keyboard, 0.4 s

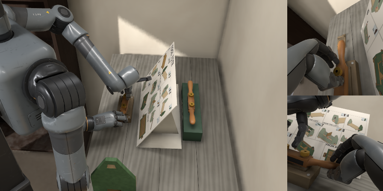R -100 998 895, 53 72 45, 83 -55 -8, 21, tips 17 28 124, 25 63 125, 6 66 125, -13 41 65. L -79 980 1044, 0 100 0, 36 0 -93, 31, tips 17 -23 123, 26 -70 124, 6 -70 124, -13 -41 67. Base. Camera 1063, 0 69 73, 100 0 0

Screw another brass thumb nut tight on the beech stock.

R> x2 L> a1 s1 q1 x1 thumb 0 -1 0 middle 0 1 0
